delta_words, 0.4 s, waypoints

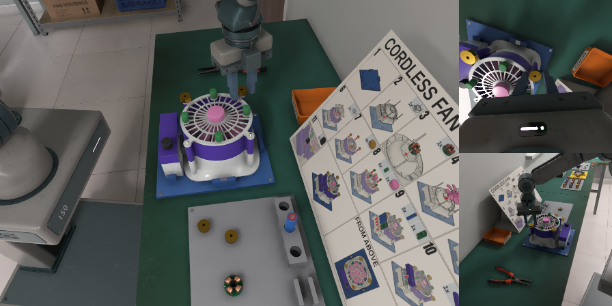R 8 422 506, 0 100 -1, 87 0 49, 31. Camera 542, -4 78 62, 100 5 0

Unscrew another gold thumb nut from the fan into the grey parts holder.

R left 1 up 1 away 2 cw 56 tipright 1 close 1
